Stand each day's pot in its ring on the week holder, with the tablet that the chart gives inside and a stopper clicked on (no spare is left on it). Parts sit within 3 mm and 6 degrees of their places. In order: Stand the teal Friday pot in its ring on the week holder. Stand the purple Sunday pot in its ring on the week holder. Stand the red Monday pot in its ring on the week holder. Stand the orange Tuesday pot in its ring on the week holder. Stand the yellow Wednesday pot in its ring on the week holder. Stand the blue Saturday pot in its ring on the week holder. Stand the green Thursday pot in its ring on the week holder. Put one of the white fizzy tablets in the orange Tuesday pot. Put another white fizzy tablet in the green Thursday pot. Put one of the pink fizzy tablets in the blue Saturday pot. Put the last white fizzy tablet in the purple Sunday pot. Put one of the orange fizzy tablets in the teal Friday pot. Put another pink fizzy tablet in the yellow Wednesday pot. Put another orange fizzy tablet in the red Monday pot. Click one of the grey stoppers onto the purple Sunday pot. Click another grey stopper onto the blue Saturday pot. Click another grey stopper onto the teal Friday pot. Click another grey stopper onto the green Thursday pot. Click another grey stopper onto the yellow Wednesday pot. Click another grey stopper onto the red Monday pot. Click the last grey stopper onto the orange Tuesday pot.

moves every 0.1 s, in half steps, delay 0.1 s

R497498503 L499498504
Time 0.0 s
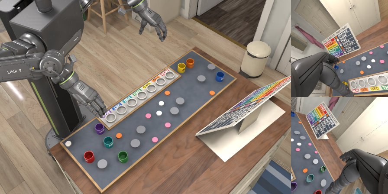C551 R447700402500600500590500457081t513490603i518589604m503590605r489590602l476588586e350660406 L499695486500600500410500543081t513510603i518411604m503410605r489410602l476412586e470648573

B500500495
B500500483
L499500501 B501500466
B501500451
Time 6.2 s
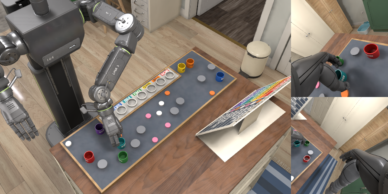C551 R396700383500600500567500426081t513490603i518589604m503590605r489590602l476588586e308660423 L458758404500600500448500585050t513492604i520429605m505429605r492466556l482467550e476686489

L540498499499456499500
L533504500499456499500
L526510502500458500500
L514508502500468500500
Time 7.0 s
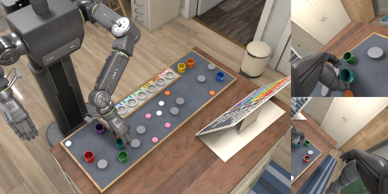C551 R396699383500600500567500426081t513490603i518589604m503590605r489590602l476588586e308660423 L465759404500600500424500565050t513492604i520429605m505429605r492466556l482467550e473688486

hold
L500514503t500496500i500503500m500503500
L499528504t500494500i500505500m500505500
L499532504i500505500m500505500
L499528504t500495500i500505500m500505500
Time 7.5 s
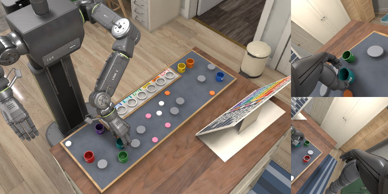C551 R396700383500600500567500426081t513490603i518589604m503590605r489590602l476588586e308660423 L465763404500600500424500565041t513487604i519434605m505434605r492466556l482467550e473690486

Lt500496500i500505500m500505500
Lt500496500i500505500m500505500
L500502503t499500500i501500500m500505500
L500498503i500501500m500501500
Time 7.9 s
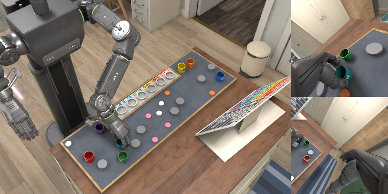C551 R396699383500600500567500426081t513490603i518589604m503590605r489590602l476588586e308660423 L465765404500600500424500565034t513485604i520437605m505439606r492466556l482467550e473692486

L500486506t500492499i500504500m500503499r500500499l500500499e506506503
L502468516500502500500t501484497i499507499m500505498r500500497l500500498e517494514
L507454539500514500500t502481496i499508498m500508497l501500498e539472537
L513446568500526500500t502483496i499508498r500500498l501500498e561456563
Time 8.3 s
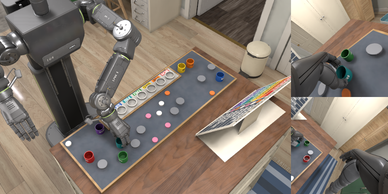C551 R396700383500600500567500426081t513490603i518589604m503590605r489590602l476588586e308660423 L465761406500600500425500566032t513483604i520438605m505439605r492466553l482467548e476691488

L520452598500538500500t502482496i499510498m500509497r500500498l501500498e579450591
L523462621500542500500r500500498
L525480637500544500500r500500498l500500498
L525494645501544501500
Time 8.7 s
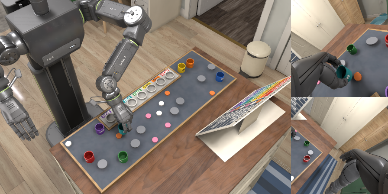C551 R396699383500600500567500426081t513490603i518589604m503590605r489590602l476588586e308660423 L469755422501600499440501580031t513483604i520439605m505440605r492466551l483467546e488683504

L525504648501546501500r500500498l500500498e571488644
L525510645501546501500e559494647
L524512635501546501500r500500498l500499498
L519512623501542501500
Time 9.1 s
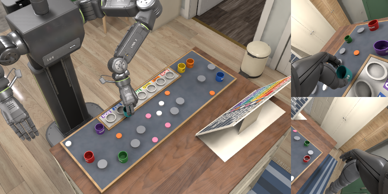C551 R396700383500600500567500426081t513490603i518589604m503590605r489590602l476588586e308661423 L473756444501600499462501592031t513483604i520439605m505440605r492466549l482467544e499682526

L515514597501532501500
L512516572r500499499l500499499
L505512544
hold
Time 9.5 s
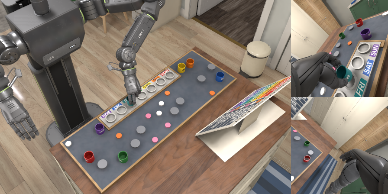C551 R396699383500600500567500426081t513490603i518589604m503590605r489590602l476588586e308660423 L475758457500600499475501597031t513483604i520439605m505440605r492466548l482465543e502684541

hold
Lr499499499
L500500503
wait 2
L500502503
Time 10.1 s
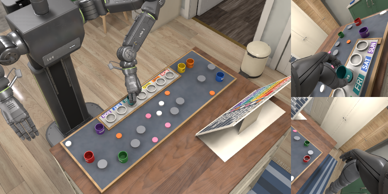C551 R396699383500600500567500426081t513490603i518589604m503590605r489590602l476588586e308660423 L475759458500600500475500597031t513483604i520439605m505440605r491465547l482465542e502684542

L502504504
L502508504
L502512504
L500516503
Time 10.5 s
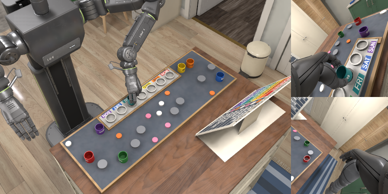C551 R396699383500600500567500426081t513490603i518589604m503590605r489590602l476588586e308660423 L475760458500600500475500597031t513483604i520439605m505440605r491465547l482465542e502685542

L500518503
L500516503
hold
hold
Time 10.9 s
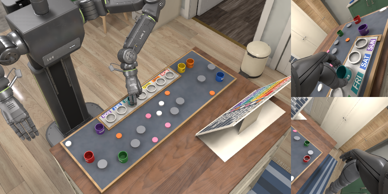C551 R396700383500600500567500426081t513490603i518589604m503590605r489590602l476588586e308660423 L475763458500600500475500597031t513483604i520439605m505440605r491465547l482465542e502687541

hold
hold
L499500501t501486497i499507499m500506499r500499500
Lt500495500i500503500m500502500
Lt500501500i500499500m500499500r500501500
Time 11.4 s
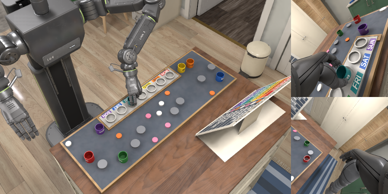C551 R396699383500600500567500426081t513490603i518589604m503590605r489590602l476588586e308660423 L475763458500600500475500597032t513483604i520438605m506439605r491464547l482465542e502687541

L499498501t500501500i500499500r500501500
L499496501t500501500i500498500m500498500
L499490501t500502500i500498500m500498500
L499476501t500505500i500495500m500494500r500500501l500500501
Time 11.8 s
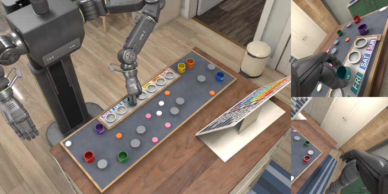C551 R396700383500600500567500426081t513490603i518589604m503590605r489590602l476588586e308660423 L475762458500600500475500597037t513486605i520436606m506437605r491465547l482465542e502687541

L493460496t500507500i500493500m500493500r500502502l500501503
L474448475t500505500i500495500r500501505
L451448450m500497500r500500503l501501504
L426464427r500500502l500500503
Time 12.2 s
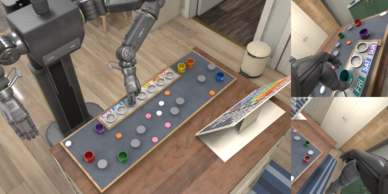C551 R396699383500600500567500426081t513490603i518589604m503590605r489590602l476588586e308660423 L472756455500600500475500597049t513492605i520430606m506430605r492466551l482466546e501683538

L410484409r500499503e465488368
L401502401500500500500l500500501e455500356
L397514397r500499503l500500501e446510356
L397520400r500500502e437520360
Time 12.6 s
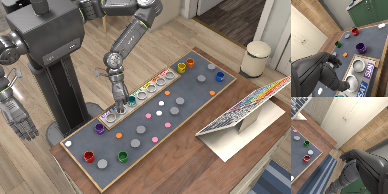C551 R396700383500600500567500426081t513490603i518589604m503590605r489590602l476588586e308660423 L458755439500600501475499597050t513492605i520430606m506430605r492465554l482466548e495681517

L400524402l500500501e433524373
L414524416r500501501
L430524431
L455518457l501501501
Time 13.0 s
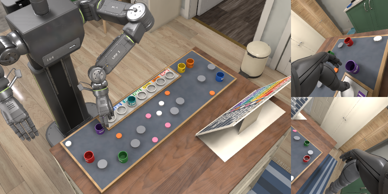C551 R396700383500600500567500426081t513490603i518589604m503590605r489590602l476588586e308660423 L444758425500600501475499597050t513492605i520430606m506430605r492466556l481466549e486685499

hold
hold
hold
hold
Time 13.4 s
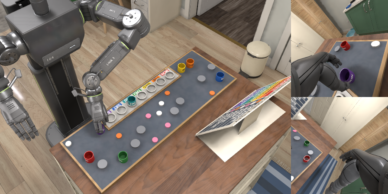C551 R396699383500600500567500426081t513490603i518589604m503590605r489590602l476588586e308660423 L441760422500600500475500597050t513492605i520430606m506430605r492466556l482467550e483687496

hold
L499512501t500498500i500502500m500503500
L500526503t500495500i500505500m500505500
L500532503m500505500
L500528503t500496500i500505500m500505500
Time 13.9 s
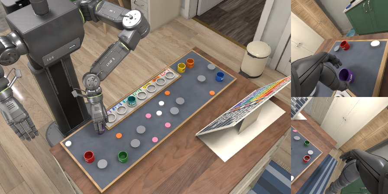C551 R396700383500600500567500426081t513490603i518589604m503590605r489590602l476588586e308660423 L441762422500600500475500597044t513489605i520433606m506433605r492466556l482467550e483689496

Lt500496500i500505500m500505500
L500508503t499496500i500506500m500505500
Lt499496500i500506500m500505500
L502498504t500499500i500501500m500501500
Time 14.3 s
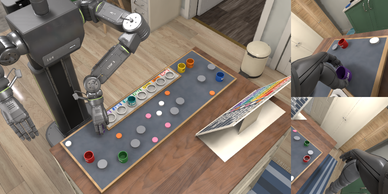C551 R396700383500600500567500426081t513490603i518589604m503590605r489590602l476588586e308660423 L441765422500600500475500597035t513486605i520439606m506439605r492466556l482467550e483690495

L503482506t501492499i499503499m500503499r500500499l500500499
L505464510t502484497i499506498m500506498r500500497l500500498
L518444525t502480495i499509498m499508497l501500498e515458528
L532434547t501482496r500500497l501500498e528446552
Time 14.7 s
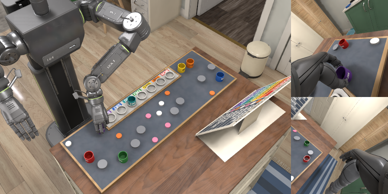C551 R396700383500600500567500426081t513490603i518589604m503590605r489590602l476588586e308660423 L441762422500600500475500597032t513484605i520440605m506439605r492466554l482467548e484688497

L549450568t501481496i499511498m500510497l501500498
L556478580t501482496r500500498l500500498
L550508569r500500498l500500498
L535526550
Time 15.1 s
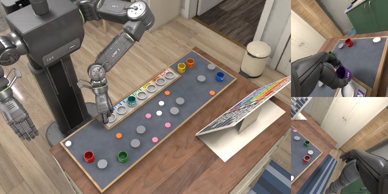C551 R396699383500600500567500426081t513490603i518589604m503590605r489590602l476588586e308661423 L448755432500600500475500597031t513484605i521440605m505440605r492467551l482467546e491683508

L519526529r500500498l500499498
hold
hold
Lr500499498l500499499
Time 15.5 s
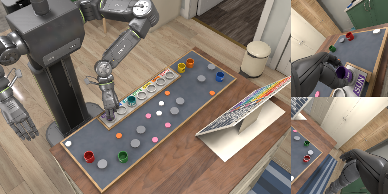C551 R396700383500600500567500426081t513490603i518589604m503590605r489590602l476588586e308661423 L452759436500600500475500597031t513484605i521440606m506440605r492467549l482466544e493685511

hold
hold
L500502503
L500504503
L500510503r500499499
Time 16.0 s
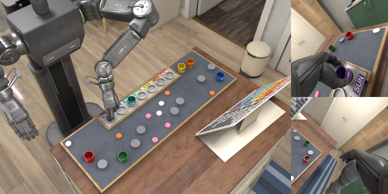C551 R396700383500600500567500426081t513490603i518589604m503590605r489590602l476588586e308661423 L452759437500600500475500597031t513484605i521440606m506440605r492466548l482465543e493685511

L500514503
L500516503
L500518503
hold
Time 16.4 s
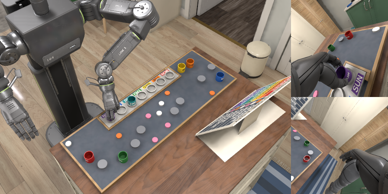C551 R396700383500600500567500426081t513490603i518589604m503590605r489590602l476588586e308661423 L452761437500600500475500597031t513484605i521440606m506440605r492465547l482465543e493687511

L500508503
hold
hold
hold
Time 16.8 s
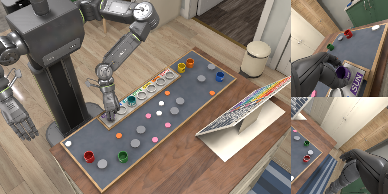C551 R396700383500600500567500426081t513490603i518589604m503590605r489590602l476588586e308661423 L452763437500600500475500597032t513485605i520440605m506440605r492464547l482465543e494688510

L500500503t501486497i498508498m500507498r500499500
Lt500495499i499503499m500502499
Lt500501500i500499500m500499500r500501500
Lt500501500r500501500
L500496503t500501500i500498500m500498500
L500492503t500502500i500498500m500497500e496490496
L500478503t500505500i500493500m500494500r500500501l500500501
L499462499t500507500i500491500m500492500l501502502
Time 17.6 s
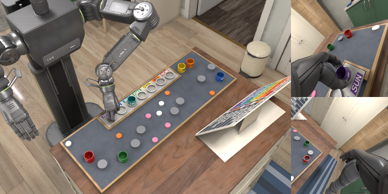C551 R396699383500600500567500426081t513490603i518589604m503590605r489590602l476588586e308660423 L452762437500600500475500597040t513488605i521436606m506435605r492465547l482465543e493687510

L491448480500502500500t500504500i500493500r500501505l500501504
L482440458500506500500r500501503l500501503
L471446429500508500500
L461458405500508500500i499500500r499499503l500500501e449482432
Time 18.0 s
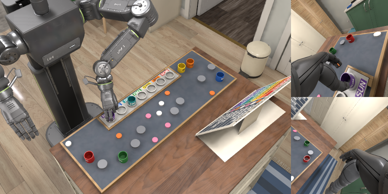C551 R396699383500600500567500426081t513490603i518589604m503590605r489590602l476588586e308660423 L450754431500600500477500597051t513492605i521429606m506429605r492466551l482467547e491682508

L456482389500508500500l500500501e438500417
L453500384499508501500l500500501e430518409
L453516381497510500500r500500502l500500501e428532413
L453526381497510500500l501500501e421548412
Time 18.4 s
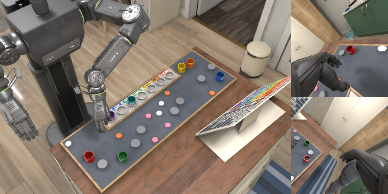C551 R396700383500600500567500426081t513490603i518589604m503590605r489590602l476588586e308660423 L443753413500600501481499598051t513492605i520429606m506429605r491465554l482467548e481683494

L453528384497510500500l501500501e423568419
L456530389497508500500r500501501l500500501e424586429
L462530406l500500501e432590444
L470528427e438582455
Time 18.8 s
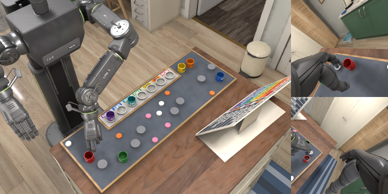C551 R396700383500600500567500426081t513490603i518589604m503590605r489590602l476588586e308660423 L436757395500600501486499599051t513492605i520429606m506429605r491466556l482467549e469694482

Re501506499 L482520455e455558472
L491512478
hold
hold
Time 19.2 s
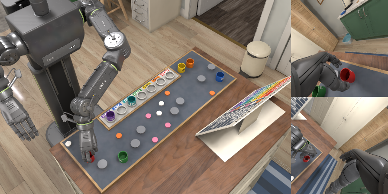C551 R396700383500600500567500426081t513490603i518589604m503590605r489590602l476588586e308661423 L434760388500600501487499599051t513492605i520429606m506429605r491466556l482467550e464701479

hold
hold
L500514503t500497500i500502500m500503500e499522501
L500526503t500495500i500505500m500505500e496536499
L500532503m500505500e496544502
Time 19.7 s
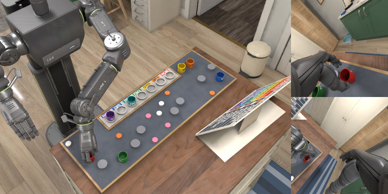C551 R396699383500600500567500426081t513490603i518589604m503590605r489590602l476588586e308661423 L434761388500600500487500599048t513491605i520430606m506431605r491466556l482467550e464703479

L500528503t500496500i500505500m500505500e494538500
Lt500496500i500505500m500505500
Lt500496500i500505500m500505500
Lt500496500i500506500m500505500
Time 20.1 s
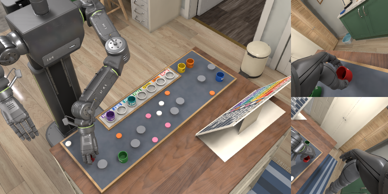C551 R396700383500600500567500426081t513490603i518589604m503590605r489590602l476588586e308660423 L434765388500600500487500599036t513486605i520437606m506437605r491466556l482467550e463708479

L500498506t500501500i500506500m499500500
L503484508t500496499i500502499m500501499e506502503
L510466515t501488498i500504499m500504499r500500498l500500499e517506508
L526450536t501484497m500506498l501500498e545502526
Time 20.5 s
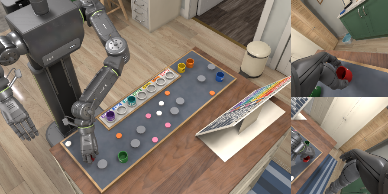C551 R396700383500600500567500426081t513490603i518589604m503590605r489590602l476588586e308661423 L434764389500600500487500599034t513486605i520440605m505439605r491466556l482467550e465708480

L546444560t501489498m500505499r500500497e571492545
L567448586t501488498i499507499l501500498
L582458605t501487497i499508498m500507498r500500498l500500498
L590472618t501485497i499509498r500500498l500500498
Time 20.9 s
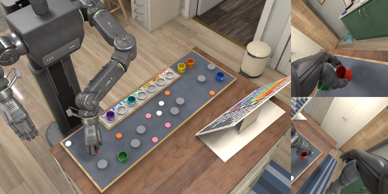C551 R396699383500600500567500426081t513490603i518589604m503590605r489590602l476588586e308661423 L441756397500600500486500599032t513483604i520439606m505439605r492467553l482467547e478706489

L594482622t501483496m499508497r500500498l500500498
L593490623r500500498e591488619
L594494625m500508498r500500498l500499498
L594494625i498509498r500499498
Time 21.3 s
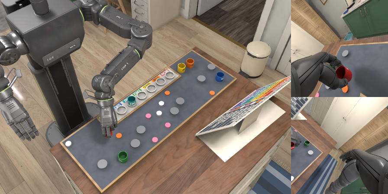C551 R396700383500600500567500426081t513490603i518589604m503590605r489590602l476588586e308661423 L455753416500600499486501599031t513483604i521440605m505440605r492467550l482467545e493705507

L594496625
L594496625
L594498625t502483496r500499499l500499499
L595496623e528490645
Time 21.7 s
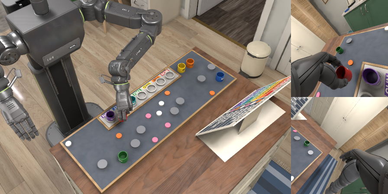C551 R396700383500600500567500426081t513490603i518589604m503590605r489590602l476588586e308661423 L470753435500600499486501599031t513483604i520440605m505440605r492466549l482466544e501705529

L595496623e518484649
L595496623
L594496625r500499499
L594496625
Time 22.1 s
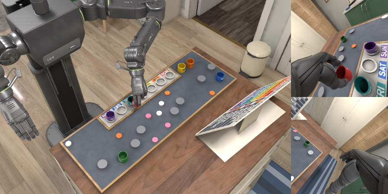C551 R396700383500600500567500426081t513490603i518589604m503590605r489590602l476588586e308661423 L485752454500600499487501599031t513483604i520440605m505440605r492465548l482465543e503703553

L595496623
L595496623
L595496623
L594500622
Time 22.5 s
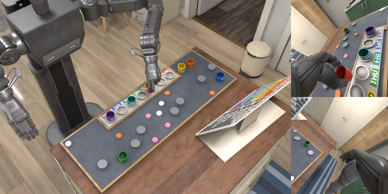C551 R396699383500600500567500426081t513490603i518589604m503590605r489590602l476588586e308661423 L500752473500600500487500599031t513483604i520440605m505440605r492464547l482465543e498702574

L593504620
L587514612
L575524598
L556536575
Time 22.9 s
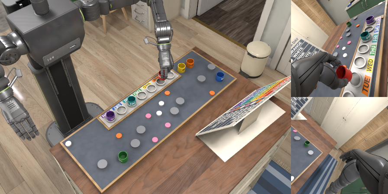C551 R396699383500600500567500426081t513490603i518589604m503590605r489590602l476588586e308661423 L514753491500600499487500599031t513483604i520440605m505440605r492464547l482465543e492702587

L537540548
L519532526
hold
L502506507
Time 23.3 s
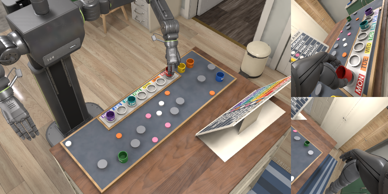C551 R396699383500600500567500426081t513490603i518589604m503590605r489590602l476588586e308661423 L521759499500600500487500599031t513483604i520440605m505440605r492464547l482465543e490702590

hold
hold
hold
hold
